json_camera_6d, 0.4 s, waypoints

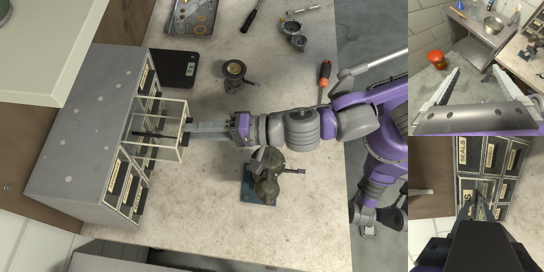R -28 -9 660, -93 2 35, 32 47 82, 30. L 770 236 376, -69 57 44, -57 -81 17, 80. Camera 836, -5 -45 -89
{"right": {"position": [-0.028, -0.009, 0.660], "rotation": [0.153, -0.884, 0.442, 0.321, 0.467, 0.824], "gripper": 0.030}, "left": {"position": [0.770, 0.236, 0.376], "rotation": [-0.454, 0.133, -0.881, -0.565, -0.807, 0.169], "gripper": 0.080}}

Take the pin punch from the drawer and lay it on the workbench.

{"right": {"position": [-0.009, -0.010, 0.651], "rotation": [0.075, -0.925, 0.371, 0.380, 0.371, 0.847], "gripper": 0.030}, "left": {"position": [0.769, 0.236, 0.376], "rotation": [-0.454, 0.133, -0.881, -0.565, -0.807, 0.169], "gripper": 0.080}}
